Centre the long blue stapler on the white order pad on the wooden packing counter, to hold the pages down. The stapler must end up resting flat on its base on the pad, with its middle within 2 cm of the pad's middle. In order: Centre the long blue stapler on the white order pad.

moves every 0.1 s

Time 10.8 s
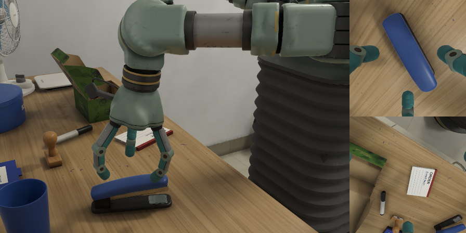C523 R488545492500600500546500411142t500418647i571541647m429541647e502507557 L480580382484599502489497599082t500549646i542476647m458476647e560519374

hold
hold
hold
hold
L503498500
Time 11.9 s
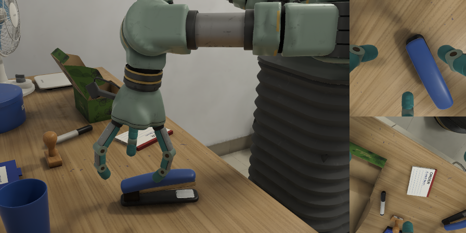C523 R488545492500600500546500411142t500418647i571541647m429541647e502507557 L481580382484599502489497599083t500550646i543475647m457475647e561519373

L532504511501502492500
L533510512501502491500e508507491
L524522508501502494500e504516494
L512531505t500496500i496502500m504502500
L504532501t500488500i490506500m510506500
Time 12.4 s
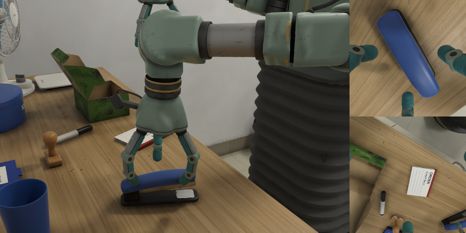C523 R489545492500600500546500411142t500418647i571541647m429541647e502507557 L492587386494600503492497600083t500549646i543475647m457475647e565522368

L501525500t500488500i490506500m510506500
L502514500t500488500i490506500m510506500
L502506500500500500500t500488500i489506500m510506500
Lt500488500i489506500m510506500
Lt500488500i489506500m511506500
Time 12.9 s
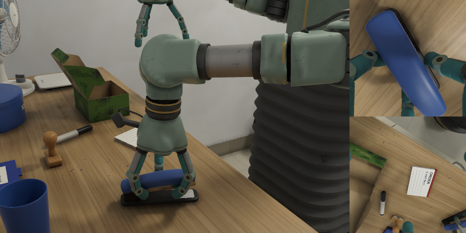C523 R488545492500600500546500411142t500418647i571541647m429541647e502507557 L492594386494600503492497600047t500530646i528484647m472484647e564527368

Lt500493500i490506500m510506500
Lt500498499i496503498m504502498
Lt500496498i493505496m505503497
Lt500493497i491507495m506504496
Lt500493497
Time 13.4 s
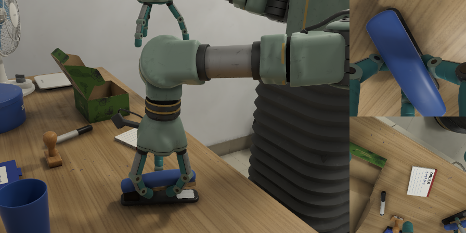C523 R488545492500600500546500411142t500418647i571541647m429541647e502507557 L492595386495600503492497600030t500524646i519487645m482489644e564527368

Lt500491497i492507496m506504497
Li494506497m505504498
L501496500
Li495506498
hold
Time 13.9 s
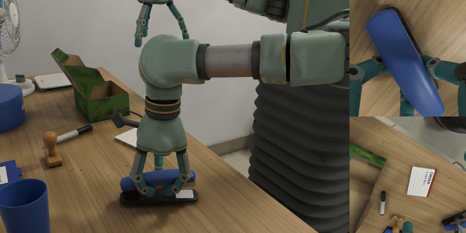C523 R488545492500600500546500411142t500418647i571541647m429541647e502507557 L492594386495600503492497600025t500523645i516488645m485489644e564527368

Lm502505499
hold
hold
R497499508 L501486502i497507497m503506498
R492499517 L500474508
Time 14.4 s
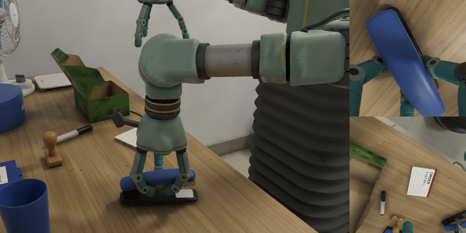C523 R488545492500600500546500411142t500418647i571541647m429541647e502507558 L492594386495600503492497600025t500523646i516488645m484490644e564526368

R487498527 L497467524
R485498533 L494471542
R484498534 L491481555
R484499532 L489490560
R487499525 L489496562t500492497i497507498m502506498
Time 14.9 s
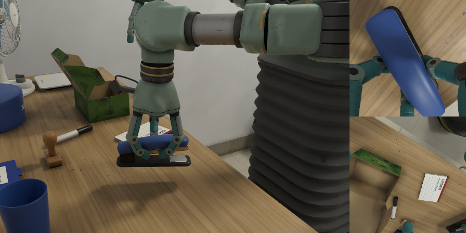C523 R481545506500600500546499411142t500418647i571541647m429541647e507507568 L489583404495600503492497600025t500523646i516488644m484490644e558520377

R491499518 L489498561
R496498509 L490498561501500500500
L490498561
L490498562
R502498500 L490498561e481506551
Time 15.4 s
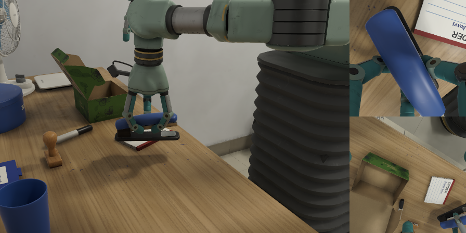C523 R478545511500600500546500411142t500418647i571541647m429541647e508507571 L484583432495600503492496600025t500523646i516488645m484490644e549520395

L491501557i498506498m501507498e484510550
L492504550e487511548
L495509535e492511536
L498512522e495511525
L500509509
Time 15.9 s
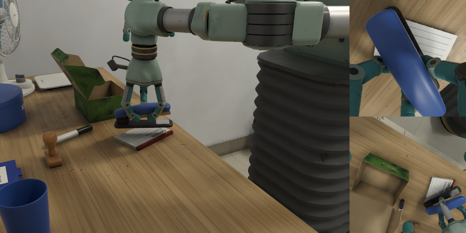C523 R478545511500600500546500411142t500418647i571541647m429541647e508507571 L481587453495600503492496600025t500523646i516488645m484491644e544524413

L501504503
hold
hold
Li499507499
hold
hold
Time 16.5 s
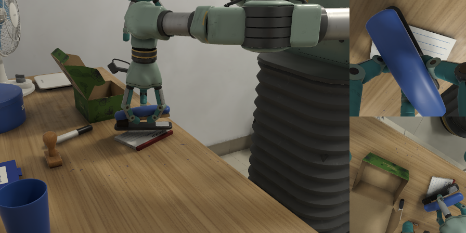C523 R479545511500600500546500411142t500418647i571541647m429541647e508507571 L480588454495600503492496600025t500523646i517488645m484491644e544525414

R502498499
R503497499 L503498499
hold
L502498499
hold
hold
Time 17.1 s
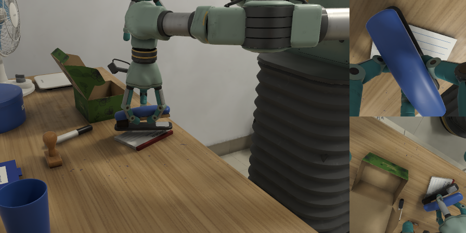C523 R479544511500600500546500411142t500418647i571541647m429541647e508507571 L480588453495600503492496600025t500523646i517488645m484491644e544525414

hold
L502502499
L503506499m500506499
L503509499501499500500
L503508500
L502506500
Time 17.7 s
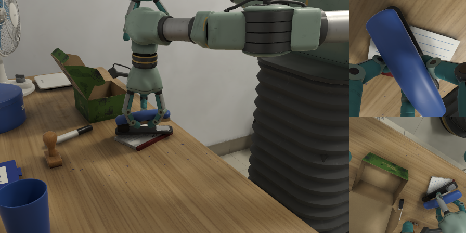C523 R479544511500600500546500411142t500418647i571541647m429541647e508507571 L481592453495600504491496600025t500523646i517488645m484491644e544527413

L502504500
hold
hold
L502500499
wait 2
L502500499t500496499i500503500m500503500
L502500498t500501500i500499500m500499500
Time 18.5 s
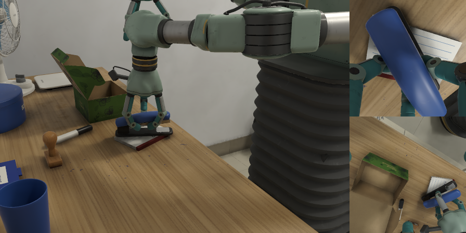C523 R479544511500600500546500411142t500418647i571541647m429541647e508507570 L481593453495600504491496600025t500524646i517489645m484491644e544528414

Lt500502500i501499500m499499500
L502499497t500503500i503498500m497498500
Lt500503500i504498500m496498500
L502497498t500508500i509495501m491495501
L502497498t500518500i517492501m483491502
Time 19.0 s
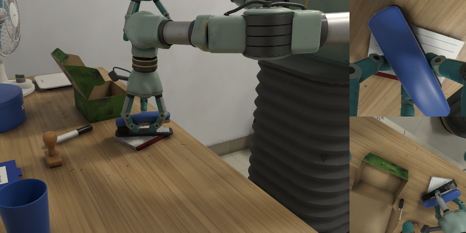C523 R479544511500600500546500411142t500418647i571541647m429541647e508507570 L481593452495600504491496600039t500531646i522486646m479487644e544528413

L502495498t500523499i518491501m481489502
L502487499t500513500i514493501m485492502
L502476499t500504500i508496500m491495501
L503462500t500498501i504498500
L506451500
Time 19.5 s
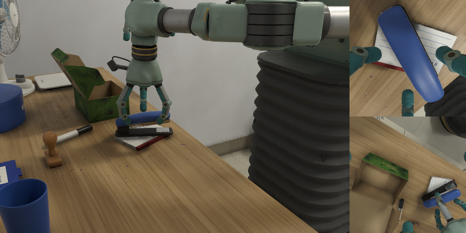C523 R479544511500600500546500411142t500418647i571541647m429541647e508507571 L481584452495600504491496600075t500547646i539477647m461478646e544523412

L512447500
L517449499t500503500i504498500m496497500
L520459499t500509500i509495500m491495500
L518469499t500509500m491495500
L513482500
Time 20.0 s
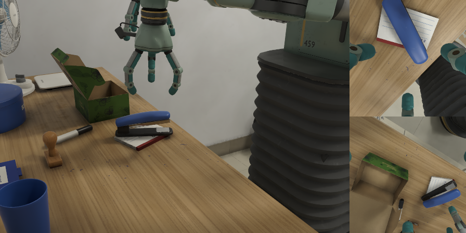C523 R479544511500600500546500411142t500418647i571541647m429541647e508507571 L487565452495600504492495600092t500555647i547473647m453473647e546510407

hold
hold
L502499500
hold
hold
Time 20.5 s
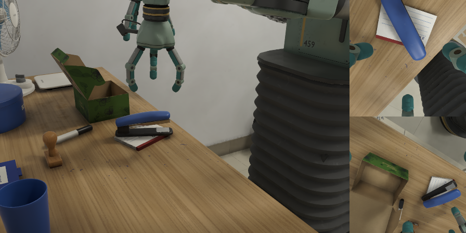C523 R479544511500600500546500411142t500418647i571541647m429541647e508507571 L488564452495600504491495600095t500556647i548472647m452472646e547508406

hold
hold
hold
hold
hold
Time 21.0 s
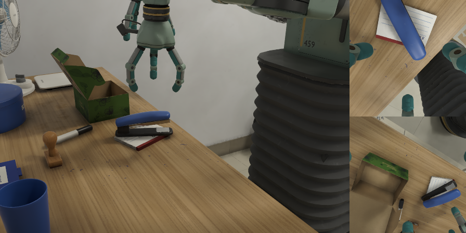C523 R479544511500600500546500411142t500418647i571541647m429541647e508507571 L488564452495600504491495600095t500556647i548472647m452472646e547508406

done
